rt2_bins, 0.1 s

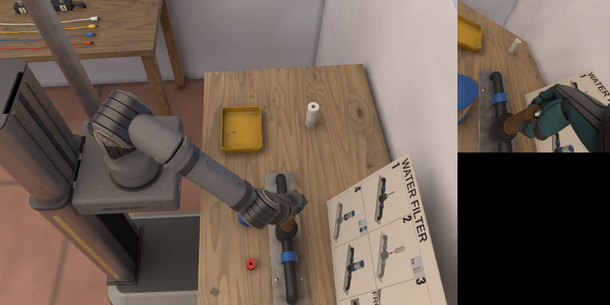R 464 -167 147, 0 0 -100, 79 61 0, 27, tips 13 19 104, 18 57 105, 3 58 105. Base. Camera 364 -583 1053, -4 55 -83, 100 -2 -6

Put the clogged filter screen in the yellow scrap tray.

0 128 128 128 128 128 128 218 128 128 128 128 128 128 128 128 128 128 128 128
